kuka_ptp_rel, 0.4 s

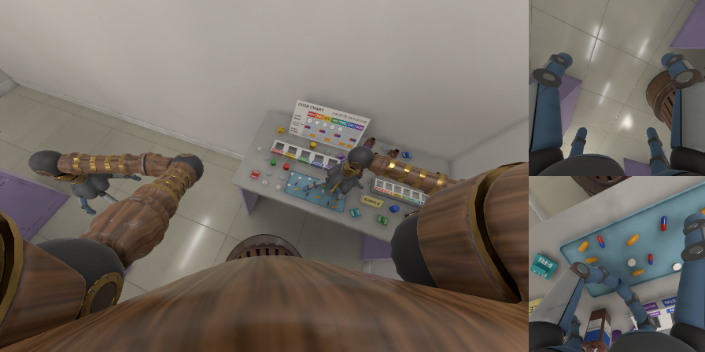R joints 89 70 -124 130 52 -79 53, 401 -364 33, 0 0 -100, 100 -4 0, 2, tips 0 -10 163, 137 0 165, 0 12 163, -138 0 164. L joints -7 48 87 105 -49 -102 42, 437 651 72, 0 0 -100, 69 -73 0, 195, tips 0 110 179, 110 0 179, 0 -110 179, -110 0 179. Torso joints 416. Camera 98 -6 839, 44 -3 -90, -8 -100 0

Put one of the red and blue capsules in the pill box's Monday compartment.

R: PTP_REL {A1 0.04, A2 0.54, A3 0.95, A4 1.00, A5 0.91, A6 -0.76, A7 0.26}
R: GRIP(0.4)
R: SET_index({index_x -7.0, index_y 0.0, index_z 4.5})
